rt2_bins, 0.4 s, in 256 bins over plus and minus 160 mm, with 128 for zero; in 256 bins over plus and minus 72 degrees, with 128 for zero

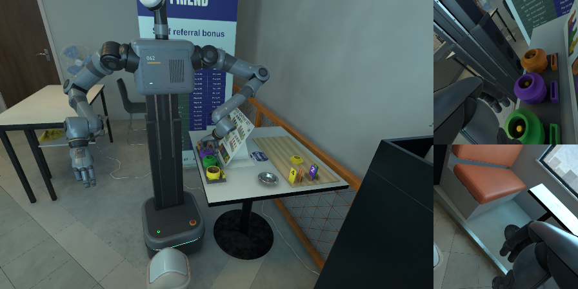R 375 -369 914, -1 -2 -100, 100 9 -1, 34, tips 17 22 123, 26 72 125, 6 72 124, -13 40 67. L 217 199 858, 0 0 -100, 85 53 0, 57, tips 17 -10 123, 27 -83 125, 6 -83 124, -13 -40 67. Base. Camera 1210 -183 1484, -81 34 -48, 37 93 5

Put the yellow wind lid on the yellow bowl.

0 128 128 128 128 128 128 163 128 128 128 128 128 128 128 128 128 128 128 128 153 129 138 128 128 175 99 128 128 128 128 127 128 128 127 128 128 128 128 128 128 128
